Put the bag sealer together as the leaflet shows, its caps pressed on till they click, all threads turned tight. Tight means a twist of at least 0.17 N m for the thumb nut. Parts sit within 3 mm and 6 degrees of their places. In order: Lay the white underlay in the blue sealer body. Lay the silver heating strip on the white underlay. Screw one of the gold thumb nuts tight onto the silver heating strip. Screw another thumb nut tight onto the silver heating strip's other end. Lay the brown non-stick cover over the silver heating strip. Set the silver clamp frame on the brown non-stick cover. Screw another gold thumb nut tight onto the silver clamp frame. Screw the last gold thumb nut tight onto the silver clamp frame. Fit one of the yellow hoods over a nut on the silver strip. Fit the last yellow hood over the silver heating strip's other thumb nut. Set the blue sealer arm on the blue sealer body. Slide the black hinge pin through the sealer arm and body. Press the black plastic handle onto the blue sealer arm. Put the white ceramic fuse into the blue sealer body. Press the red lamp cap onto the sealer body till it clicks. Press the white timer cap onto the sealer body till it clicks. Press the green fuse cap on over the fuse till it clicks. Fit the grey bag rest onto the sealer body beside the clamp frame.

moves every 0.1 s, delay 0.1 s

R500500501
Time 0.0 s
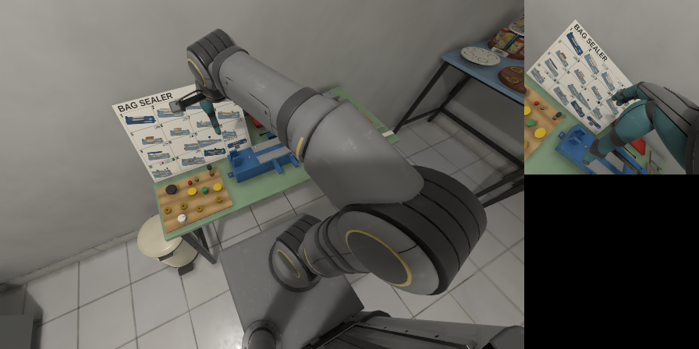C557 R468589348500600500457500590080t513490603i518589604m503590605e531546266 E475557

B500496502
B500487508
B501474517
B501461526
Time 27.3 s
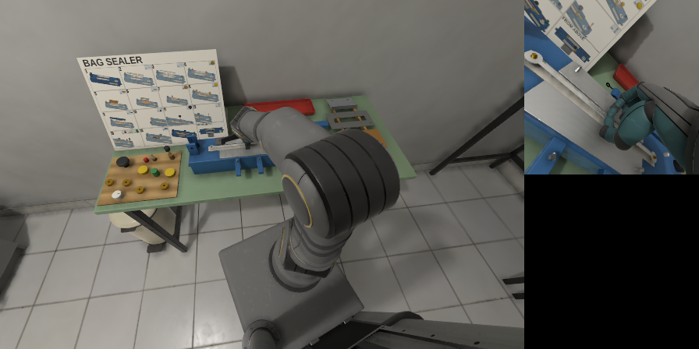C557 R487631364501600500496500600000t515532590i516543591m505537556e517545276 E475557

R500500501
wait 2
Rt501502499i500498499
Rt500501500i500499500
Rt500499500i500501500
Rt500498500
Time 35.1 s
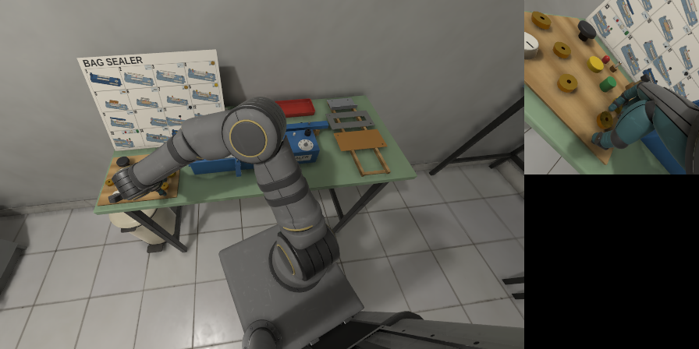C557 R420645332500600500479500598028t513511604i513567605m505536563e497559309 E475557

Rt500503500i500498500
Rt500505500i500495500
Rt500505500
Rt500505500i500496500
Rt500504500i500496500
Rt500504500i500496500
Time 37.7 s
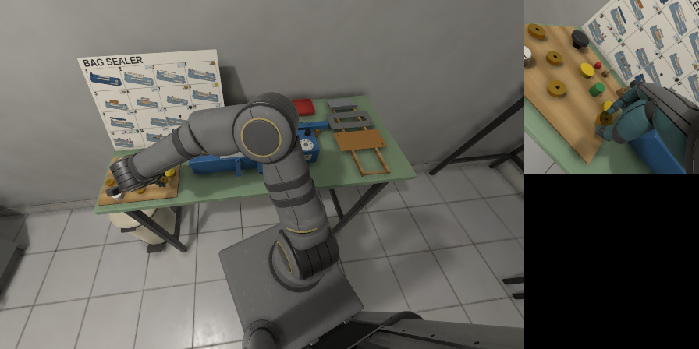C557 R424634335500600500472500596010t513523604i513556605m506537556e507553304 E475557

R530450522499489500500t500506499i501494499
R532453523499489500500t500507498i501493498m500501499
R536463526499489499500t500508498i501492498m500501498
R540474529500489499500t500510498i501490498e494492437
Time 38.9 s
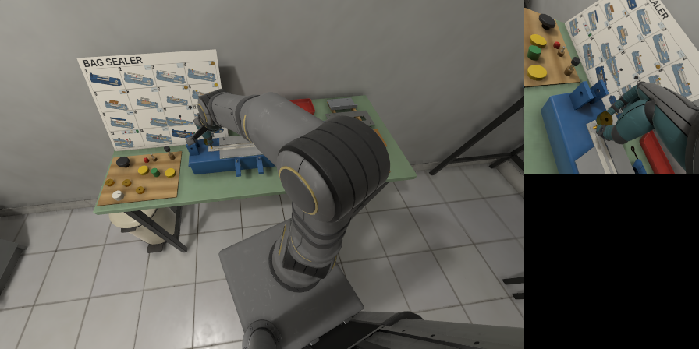C557 R458623360500600500440500580010t513523604i513555605m506537553e517545282 E475557

Rt500504499i501496499
Rm500500502
hold
Rm500500502
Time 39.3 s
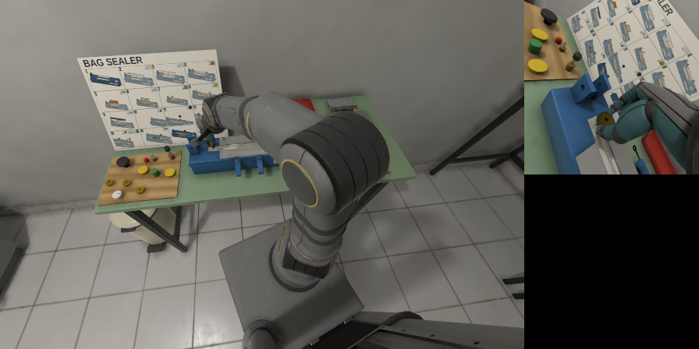C557 R458624360501600500440500580011t513523604i513556605m506537554e517545282 E475557

hold
R500500501500499500500
hold
hold
R500500500
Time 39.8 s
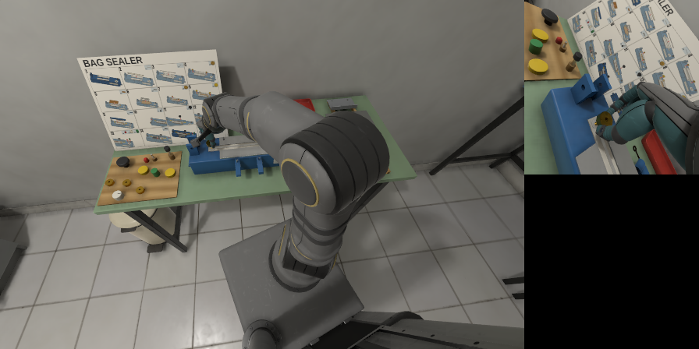C557 R458624360501600500439500579011t513523604i513556605m506537555e517545282 E475557

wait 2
R500503500500500502500
R501506500501500503500
R502507500
R501505501
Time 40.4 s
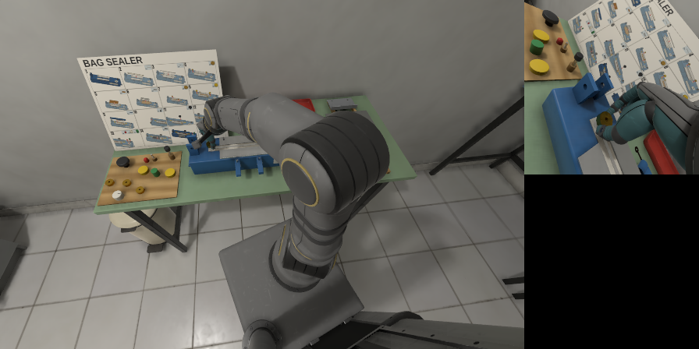C557 R458625360498600501439498579011t513523604i513556605m506537555e517545282 E475557

R500503502
R500502503
R500504502
R501505500500502500500
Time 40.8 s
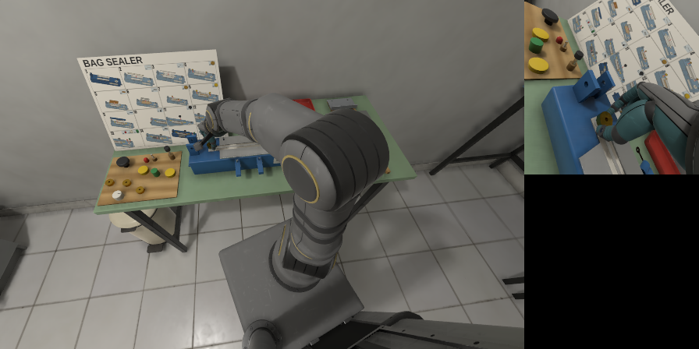C557 R458626360498600501439498579011t513523604i513556605m506537555e518545284 E475557

R501504499499512500500
R501502499499522500500
R500501500499530500500
R500501500499535500500i501493499m500500501
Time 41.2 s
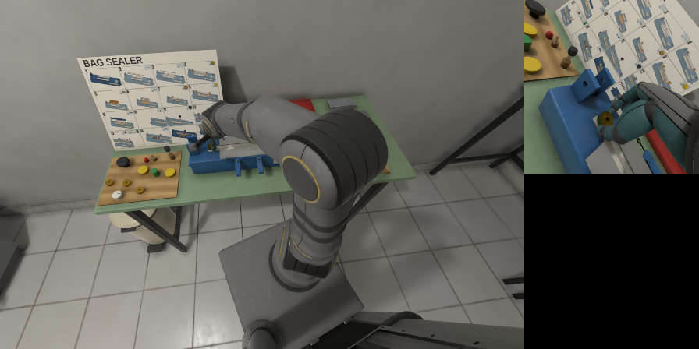C557 R458628360498600500461499592010t512524604i513556605m506537555e517545284 E475557

R500500500499543500500t501506499i501492498m499500500
R501500501500550500500t502507499i501490498m500500499
R501499501501540500500t502508498i501489497m500500498
R501499501502523500500t502509498i501488497
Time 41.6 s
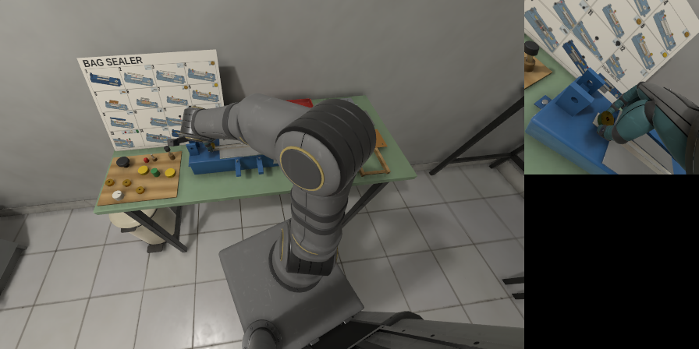C557 R458628360498600500507500600010t512524604i513556605m505537554e516547290 E475557

hold
Rt501507499i501493498m500500499
Rt501504499i501496499
R499500501t501503499m500500501
R492500501499500499500t500501500i500498500m500500501
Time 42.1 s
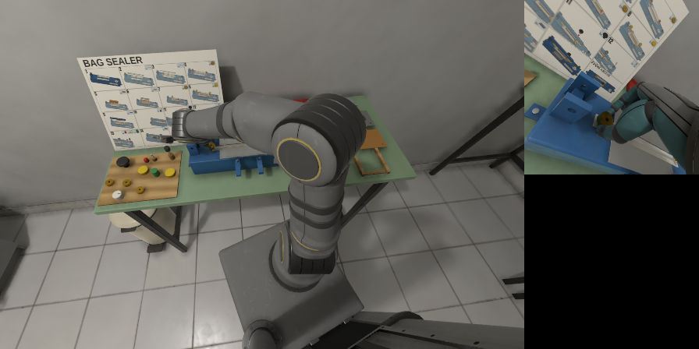C557 R458627360498600502513499599011t513523604i513556605m505537553e516547292 E475557

R485500501498500498500t499500500i499500500
R483500496t501499500i500501500
R489500489499499499500t501498500i500502500
R500500489500498500500t500497500i500503500m500500502
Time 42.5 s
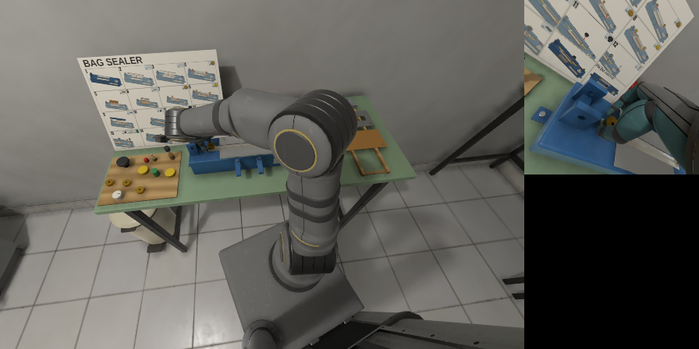C557 R454628359500600500513500599011t513522604i513556605m505537554e514548296 E475557

R510500493m500500505
R517500499500498500500m500499506
R520500500500498500500
R524500497
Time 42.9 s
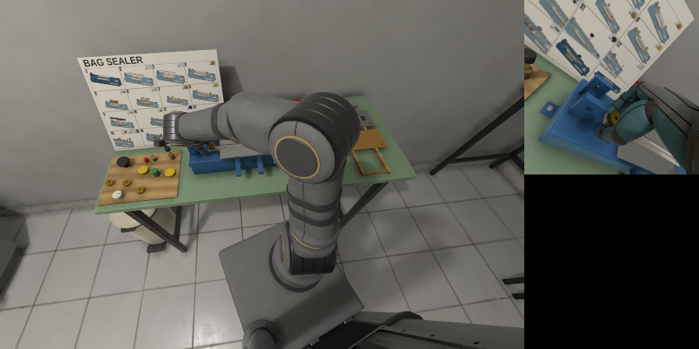C557 R457627357500600500510500600018t513520604i514565606m505536560e516547290 E475557

R523500496500499500500i499493499
R516500508500498500500i499491499
R508500524i500492499
R498500526499498500500i500498500m500500501
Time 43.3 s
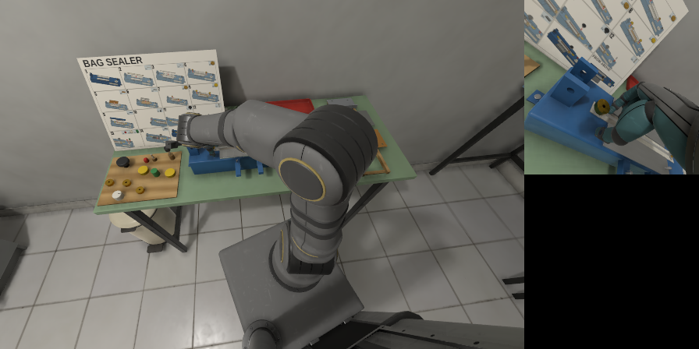C557 R462627358500600501508499600015t512520604i512559605m505536560e516546287 E475557

R490500515i500501500e502505525
R484500503500498500500m500500502
R482500501501498500500
R480500503501497500500t505501500
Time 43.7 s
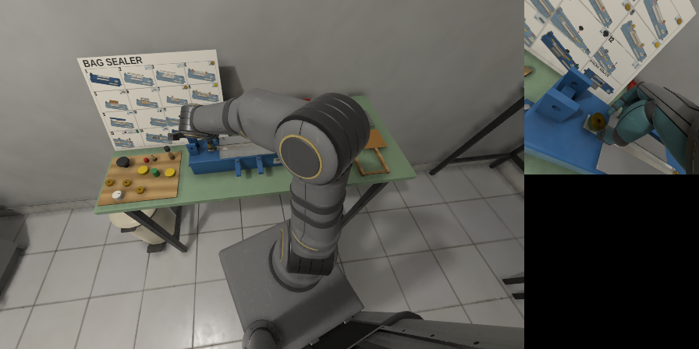C557 R459628363500600500506500600017t507518604i512559605m505536562e517548294 E475557

R479500503500498500500t508504500
R485500492500498500500t509508500
R493500478t506509499
R504499475500498501500t500503500
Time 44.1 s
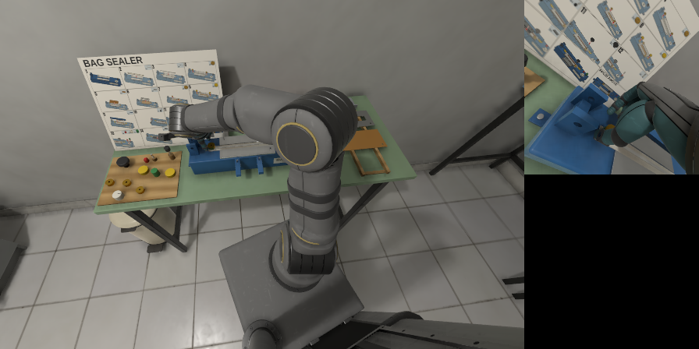C557 R453628360500600500503500600014t515520604i512559605m506536562e516548296 E475557

R512499486500498501500t498500500
R518500498500498500500
R520500502t499499500
R523500499499499499500t499499500
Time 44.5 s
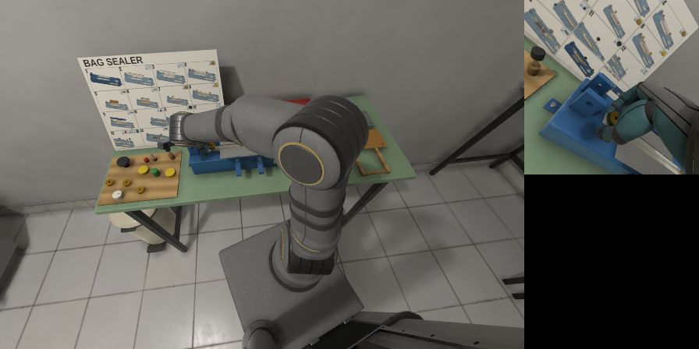C557 R456628357500600501500499600016t513520604i514564606m505536562e517546288 E475557

R523500498499499500500i499493499
R515500509500498500500i500491499
R506500525500498500500i501492499
R496500526500498500500i500498500
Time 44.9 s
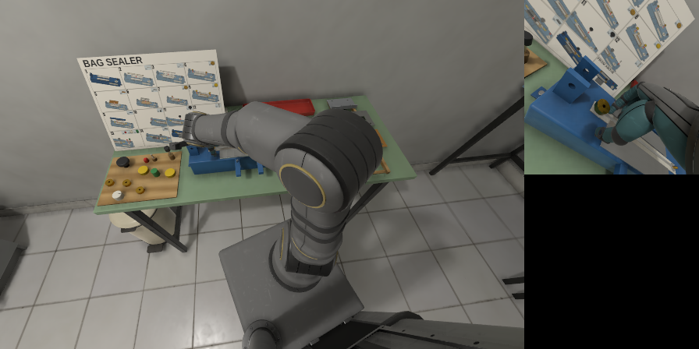C557 R462628360500600500498500600014t513520604i513558605m505536562e517546285 E475557

R488500515500498500500i500501500
R484499502500498500500
R482500498500498500500
R480500500500498500500t505501500
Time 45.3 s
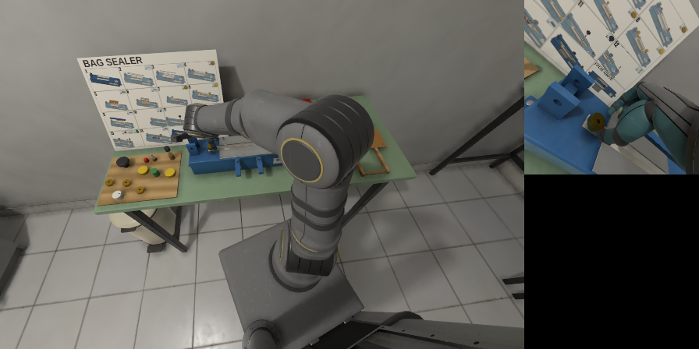C557 R458628363500600500496500600018t507516604i513558605m506536562e517547292 E475557

R479500501500498500500t508504500
R485499491500498500500t509507500
R495499477500498501500t506509500
R506499476500498501500t501503500
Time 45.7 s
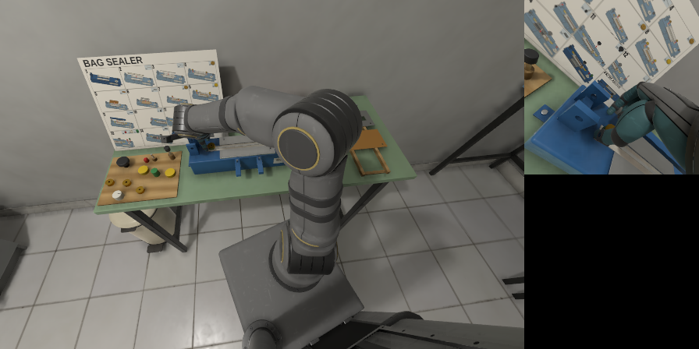C557 R453628361501600500494500600016t514519604i513559605m505536562e516547293 E475557

R513500487500498500500t498500500
R517500500500498500500
R520501503
R524500502500499500500t499499500
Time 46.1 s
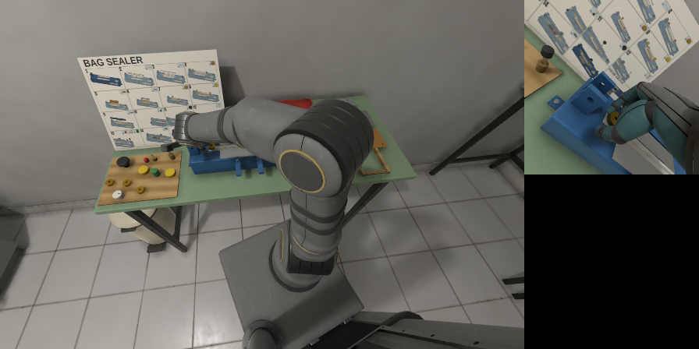C557 R456627356500600501490499600016t513520605i514562605m505536562e517546285 E475557

R524501500
R514500511499498500500i499491500
R504500525i500492500
R493500525499498499500i500498500
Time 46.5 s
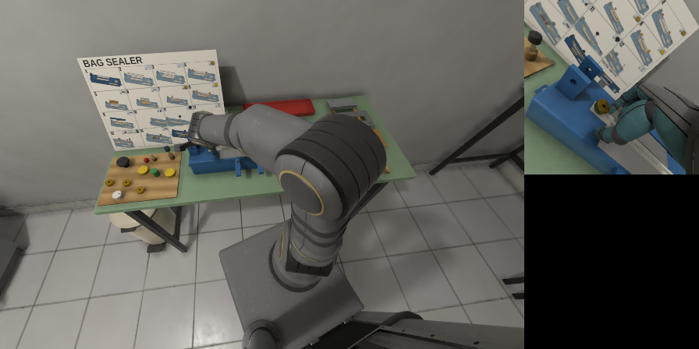C557 R462628359500600500489500599015t513520605i512559605m506536562e517545284 E475557

R487500513500498500500i501501500
R483499500501498500500
R482499497501498500500i500501500e501503513
R480500499500498500500
